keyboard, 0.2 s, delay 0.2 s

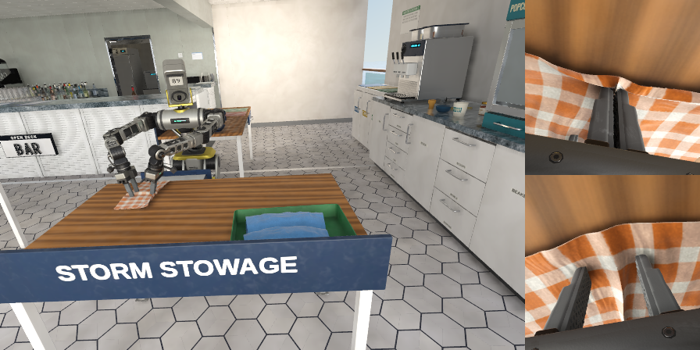R -674 562 1252, 16 99 -1, 4 0 100, 45. L -576 561 1245, -30 96 1, -4 -1 -100, 2. Base. Camera 1377, -2 38 93, 100 6 0

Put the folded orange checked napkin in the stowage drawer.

R> x8 L> x2
